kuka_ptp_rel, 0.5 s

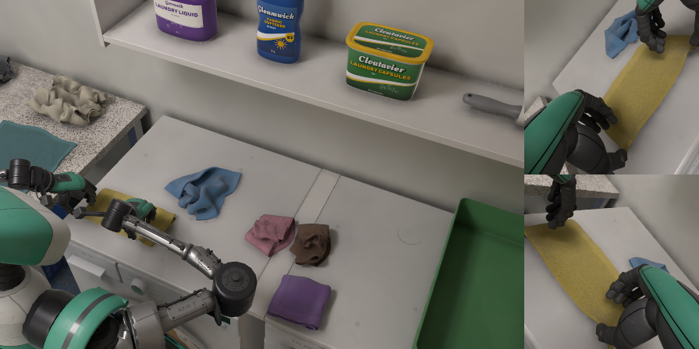R joints 97 42 -79 132 54 -83 68, 443 -16 901, 3 1 -100, 93 36 4, 37, tips 15 21 124, 21 73 125, 4 74 125, -12 74 122, -27 75 109. L joints 87 78 -68 140 68 -65 40, 439 167 901, 3 -1 -100, -90 43 -3, 38, tips 15 -20 124, 21 -73 125, 4 -73 125, -13 -74 122, -27 -76 109. Torso joints 162. Base. Camera -224 -719 2066, 62 30 -72, 44 -90 0

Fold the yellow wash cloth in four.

R: PTP_REL {A1 1.63, A2 1.40, A3 4.68, A4 -4.94, A5 10.60, A6 6.98, A7 -18.00}
R: GRIP(37.3)
L: PTP_REL {A1 2.83, A2 -1.24, A3 3.58, A4 -5.64, A5 9.36, A6 -1.39, A7 -10.07}
L: GRIP(38.0)
